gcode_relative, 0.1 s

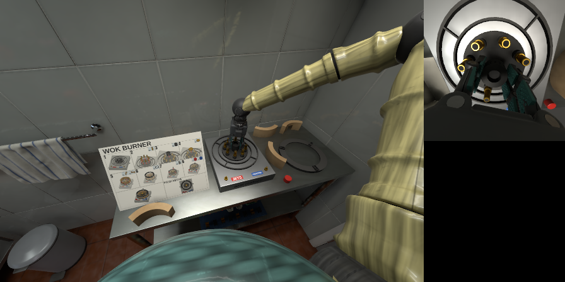R 669 -234 118, 0 0 -100, -29 -96 0, 44. Base. Camera 132 -13 679, 72 -11 -69, -16 -99 0

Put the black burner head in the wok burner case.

G91 G1 X-0.1 Y0.0 Z-0.5 A0.0 B0.0 C0.0 S69.2
